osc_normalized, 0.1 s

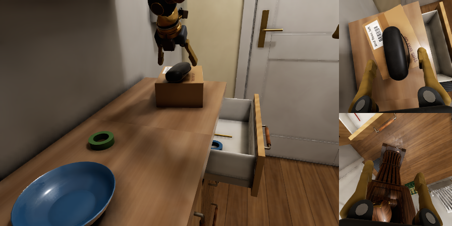R 365 13 409, 0 0 -100, 0 -100 0, 100. L 674 361 328, 40 -39 -83, -69 -72 0, 100. Camera 60 688 486, 81 -38 -45, -45 -89 -4

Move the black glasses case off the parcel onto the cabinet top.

[0.000, 0.000, 0.000, 0.000, 0.000, 0.000, -1.00, 0.001, -0.002, -0.006, 0.000, 0.000, 0.000, -1.00]
